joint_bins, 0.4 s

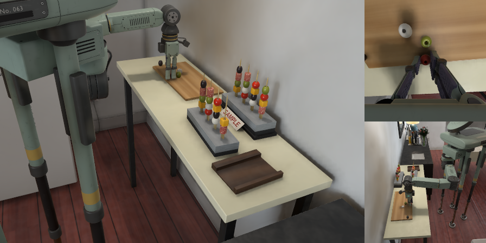R joints -63 95 84 96 85 95 -2, 740 136 37, 0 0 -100, -52 -86 0, 23. Torso joints 597. Base. Camera -249 -710 598, 67 52 -53, 63 -78 4

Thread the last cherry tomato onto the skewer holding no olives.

129 138 118 126 118 137 127 48 128 128 128 128
